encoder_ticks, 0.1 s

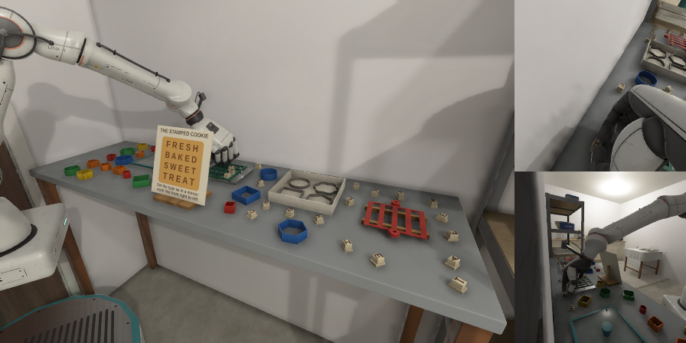R joints -11 22 98 -37 40 77, 734 114 829, 14 36 -92, 65 -74 -19, 1, tips 24 49 155, 26 80 157, 9 62 104, -14 57 93, -30 55 83. Torso joints 355. Base. Camera 434 -803 1189, 41 82 -39, 89 -45 -2
1919,2299,3158,1630,2506,2919,1,24,49,155,26,80,157,9,62,104,-14,57,93,-30,55,83,355,0,0,2048

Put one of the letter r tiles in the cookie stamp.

1921,2283,3150,1639,2531,2892,0,25,57,151,27,75,154,9,61,99,-14,57,89,-29,56,79,355,0,0,2048
